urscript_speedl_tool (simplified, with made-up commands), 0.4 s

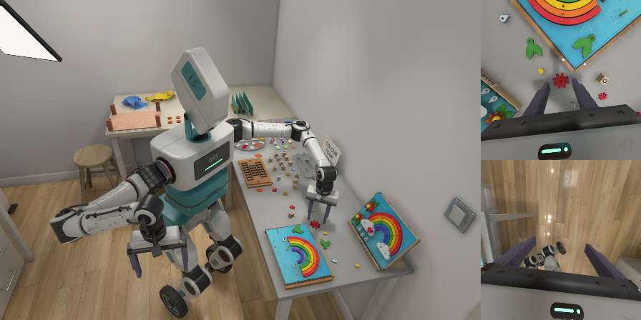R -222 832 559, 0 100 0, -98 0 -18, 128. L 364 1022 955, 0 100 0, -94 0 35, 58. Base. Camera 1064, 1 59 81, 100 -2 0

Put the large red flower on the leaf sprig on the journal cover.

right: speedl(in_tool([0.000, 0.000, 0.000, 0.00, 0.00, 0.00]), a=5)
right: rq_move(0)
left: speedl(in_tool([-0.001, 0.000, 0.061, 0.00, 0.00, 0.00]), a=5)
left: rq_move(140)
set_base([0.000, 0.000, 0.000])
